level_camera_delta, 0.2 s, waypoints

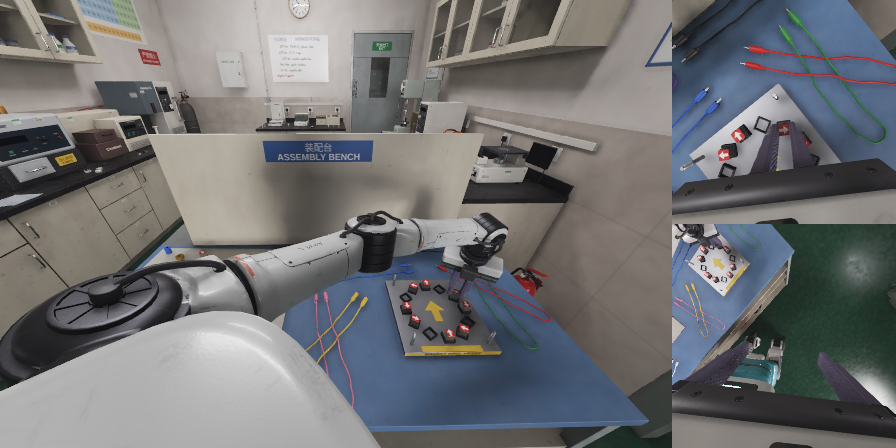R 310 51 -65, 0 100 0, 59 0 -81, 128. L 359 527 462, 10 98 18, 87 0 -49, 19. Base. Head 54 32. Camera 575, 0 53 85, 100 0 0

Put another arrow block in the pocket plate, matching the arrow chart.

R500500500 L500504500500500500481 B500500500
